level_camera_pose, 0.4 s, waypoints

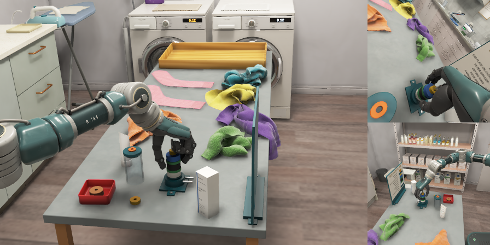R -53 561 1022, 0 100 0, 84 0 54, 42, tips 16 18 124, 24 75 125, 6 75 125, -10 41 60, -22 40 55. Base. Camera 629, -2 41 91, 100 5 0
R487640506500600500584500554042t500500500i500500500m500500500r500500500l500500500 B500500500

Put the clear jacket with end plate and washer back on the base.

R485619506500600500584500554062t500491500i500510500m500510500r500499506l501498504
